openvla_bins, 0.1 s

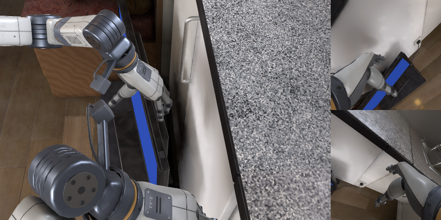R 1 173 500, -3 58 81, 100 3 2, 96, tips 15 -12 123, 21 106 124, 4 106 125, -13 107 122, -28 104 102. L -65 -2 774, -26 53 80, -96 -25 -15, 96, tips 15 12 123, 21 -105 124, 4 -106 125, -12 -107 122, -28 -101 104. Camera 1471, 3 -58 -81

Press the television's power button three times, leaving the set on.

128 128 128 128 128 128 255 128 128 128 128 128 128 128 128 128 128 128 128 128 128 128 128 128 128 128 128 128 255 128 128 128 128 128 128 128 128 128 128 128 128 128 128 128
